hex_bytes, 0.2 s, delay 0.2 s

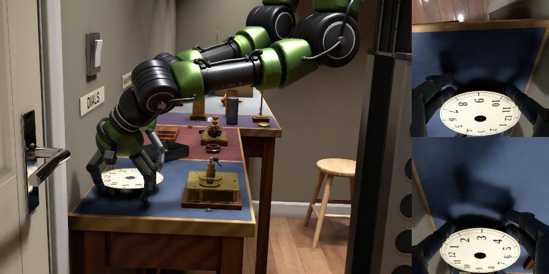R -151 324 1051, -1 97 -25, 99 3 10, 74, tips 0 -46 146, 12 45 147, -12 45 147. L -155 324 915, 1 97 24, -99 -3 16, 74, tips 0 46 146, 12 -45 147, -12 -45 146. Base. Camera 349, 1 23 97, 100 -3 0

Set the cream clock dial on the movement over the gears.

7F88017FE8008008006AA8008008008008008008008008008008008008008008006A280080080080080080080080480C800800800
